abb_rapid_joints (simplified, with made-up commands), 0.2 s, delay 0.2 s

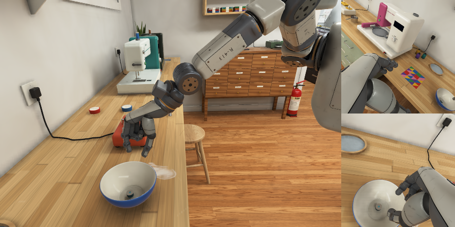R joints 122 -9 147 87 27 8 -137, 569 -365 150, 29 7 -96, 40 -92 5, 17, tips 15 24 124, 15 70 125, 7 44 74, -10 40 66, -22 39 59. L joints 61 42 -19 126 65 -89 93, 445 79 377, 21 -79 -57, -97 -26 1, 96, tips 15 12 123, 21 -106 124, 4 -106 125, -13 -107 122, -28 -104 102. Torso joints 599. Camera 788 16 445, -61 -68 -42, -73 68 -4
T_ROB_R: MoveAbsJ [122.5,-8.8,146.7,86.7,27.2,8.5,-136.5], v10, fine, tool0;
T_ROB_R: g_MoveTo 17.5;
T_ROB_R: Set_thumb [14.7,24.1,124.3];
T_ROB_R: Set_index [14.9,69.7,125.1];
T_ROB_R: Set_middle [6.5,43.5,73.7];
T_ROB_R: Set_ring [-9.6,40.3,66.2];
T_ROB_R: Set_little [-21.9,39.3,59.3];
T_ROB_L: MoveAbsJ [61.2,42.0,-19.0,126.4,64.8,-89.0,92.8], v10, fine, tool0;
T_ROB_L: g_MoveTo 96.0;
T_ROB_L: Set_thumb [15.0,12.0,123.1];
T_ROB_L: Set_index [21.1,-105.6,124.2];
T_ROB_L: Set_middle [4.0,-106.2,125.3];
T_ROB_L: Set_ring [-12.6,-106.9,121.5];
T_ROB_L: Set_little [-28.2,-104.4,102.2];
Set_torso [598.6];

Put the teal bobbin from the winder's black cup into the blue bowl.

T_ROB_R: MoveAbsJ [123.7,-9.6,146.7,88.3,26.0,8.3,-135.6], v40, fine, tool0;
T_ROB_R: g_MoveTo 17.8;
T_ROB_R: Set_thumb [14.7,24.2,124.3];
T_ROB_R: Set_index [14.4,69.8,124.9];
T_ROB_R: Set_middle [6.4,43.7,73.8];
T_ROB_R: Set_ring [-9.6,40.8,66.1];
T_ROB_R: Set_little [-20.8,39.5,59.2];
T_ROB_L: MoveAbsJ [61.1,42.0,-19.0,126.5,64.8,-89.0,92.9], v10, fine, tool0;
